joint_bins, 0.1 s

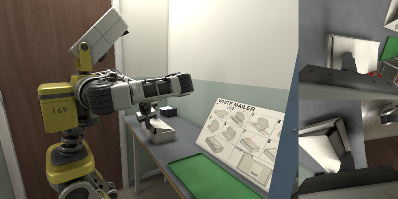R joints 95 13 -112 110 -110 59 25, 385 41 78, 24 22 -95, -96 22 -19, 0. L joints 99 37 -119 86 124 -49 18, 501 114 95, 1 -46 -89, -25 -86 44, 0. Torso joints 404. Base. Camera -81 -677 455, 54 81 -23, 83 -56 -1

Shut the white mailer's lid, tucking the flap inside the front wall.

131 133 129 139 127 131 134 0 127 128 128 128 127 129 128 0 128 128 128 128
